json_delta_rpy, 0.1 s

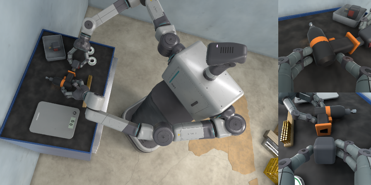R 454 -518 37, 64 45 -62, 57 -82 0, 42, tips 0 -29 145, 12 29 146, -12 30 146. L 558 -418 27, 22 -81 -54, -97 -26 0, 50, tips 0 33 145, 12 -33 146, -12 -33 146. Camera 704 28 1142, -38 -16 -91, -78 58 23

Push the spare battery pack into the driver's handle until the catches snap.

{"right": {"position": {"x": -3.1, "y": -2.8, "z": -1.8}, "grip": 0.21}, "left": {"grip": 0.36, "thumb": {"thumb_x": 0.0, "thumb_y": -7.7, "thumb_z": -1.7}, "index": {"index_x": 0.0, "index_y": 5.2, "index_z": -1.1}, "middle": {"middle_x": 0.0, "middle_y": 6.6, "middle_z": -1.2}}}
